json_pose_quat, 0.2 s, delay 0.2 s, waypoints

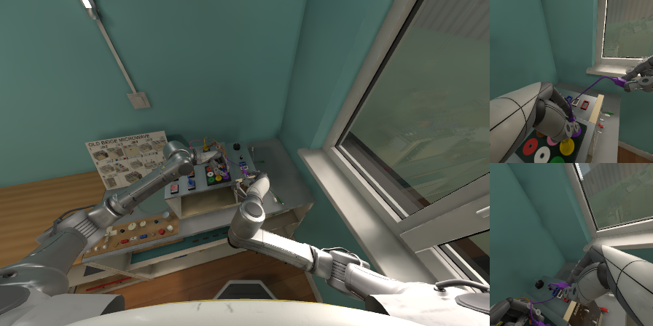R 526 -9 1116, 75 43 -50, 50 -86 1, 1, tips 16 38 135, 18 61 135, 7 48 69, -11 46 61. L 590 94 1048, -20 -43 -88, -86 50 -5, 0, tips 17 -42 133, 18 -63 135, 7 -48 68, -11 -47 60. Base. Head 0 49. Camera 134 2 1636, 66 0 -75, 0 -100 0
{"right": {"position": [0.526, -0.009, 1.116], "rotation": [0.128, -0.835, -0.227, -0.484], "gripper": 0.001, "thumb": [0.016, 0.038, 0.135], "index": [0.018, 0.061, 0.135], "middle": [0.007, 0.048, 0.069], "ring": [-0.011, 0.046, 0.061]}, "left": {"position": [0.590, 0.094, 1.048], "rotation": [0.200, 0.479, -0.843, 0.142], "gripper": 0.000, "thumb": [0.017, -0.042, 0.133], "index": [0.018, -0.063, 0.135], "middle": [0.007, -0.048, 0.068], "ring": [-0.011, -0.047, 0.060]}, "base": [0.000, 0.000, 0.000], "head": [0.001, 0.850]}

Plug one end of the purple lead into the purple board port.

{"right": {"position": [0.526, -0.010, 1.116], "gripper": 0.000, "thumb": [0.016, 0.047, 0.132], "index": [0.019, 0.052, 0.132], "middle": [0.007, 0.048, 0.068]}, "left": {"position": [0.588, 0.095, 1.038], "rotation": [0.204, 0.479, -0.842, 0.144], "thumb": [0.020, -0.070, 0.121], "index": [0.022, -0.035, 0.121], "ring": [-0.011, -0.046, 0.060]}, "head": [-0.001, 0.850]}
